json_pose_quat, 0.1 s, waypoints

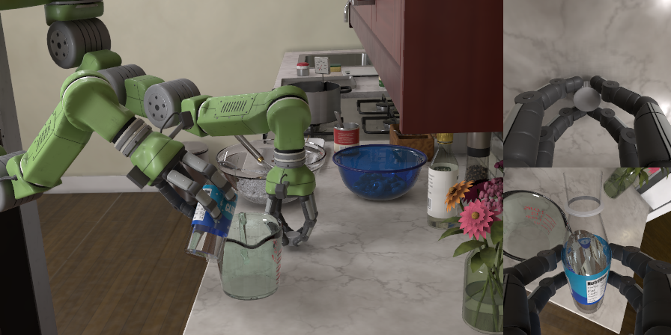R 619 -275 184, 72 13 -68, 59 -64 50, 41, tips 18 -29 146, 18 28 146, -18 29 146, -18 -30 146. L 660 -8 25, 0 1 -100, -100 -4 0, 6, tips 19 10 146, 18 -12 146, -18 -6 146, -18 6 146. Camera 1004 -1133 542, -34 89 -30, 94 34 -5
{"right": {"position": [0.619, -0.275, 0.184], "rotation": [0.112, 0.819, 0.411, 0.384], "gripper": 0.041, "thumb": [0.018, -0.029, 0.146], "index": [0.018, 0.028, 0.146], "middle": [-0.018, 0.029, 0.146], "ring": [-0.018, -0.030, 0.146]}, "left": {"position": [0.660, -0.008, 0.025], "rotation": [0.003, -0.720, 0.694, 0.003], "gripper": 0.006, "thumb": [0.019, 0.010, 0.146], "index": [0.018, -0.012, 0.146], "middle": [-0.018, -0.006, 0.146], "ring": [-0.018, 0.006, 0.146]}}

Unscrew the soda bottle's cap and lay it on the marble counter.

{"right": {"position": [0.616, -0.297, 0.159], "rotation": [0.125, 0.823, 0.416, 0.365], "gripper": 0.026, "thumb": [0.018, -0.016, 0.142], "index": [0.018, 0.010, 0.141], "middle": [-0.018, 0.009, 0.140], "ring": [-0.018, -0.009, 0.139]}, "left": {"position": [0.661, -0.009, 0.017], "rotation": [0.000, -0.720, 0.694, -0.001], "gripper": 0.000, "thumb": [0.018, -0.001, 0.141], "index": [0.018, 0.004, 0.138], "middle": [-0.018, 0.012, 0.137], "ring": [-0.018, -0.012, 0.137]}}
